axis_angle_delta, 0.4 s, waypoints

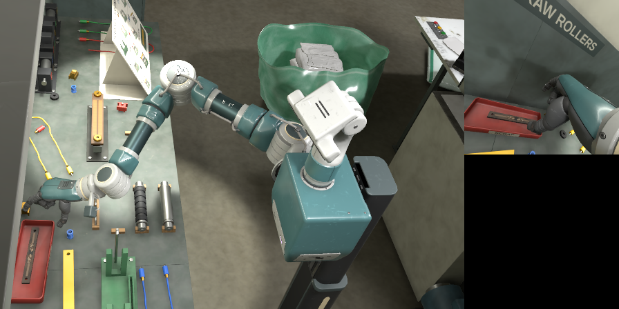R 677 -141 175, 38 6 -92, 89 -28 35, 54, tips 17 0 124, 15 94 126, 7 44 74, -10 40 66, -22 39 59. Base. Camera 540 754 1389, -24 -66 -72, -97 15 18

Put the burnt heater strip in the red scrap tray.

position: -2.0 0.3 1.5; rotation: 0.36 -0.78 -0.51 12.7; gripper: 5.4; thumb: 0.0 -0.1 0.0; index: 0.0 0.0 0.0; middle: 0.0 0.0 0.0; ring: 0.0 0.0 0.0; little: 0.0 0.0 0.0
base: 0.0 0.0 0.0
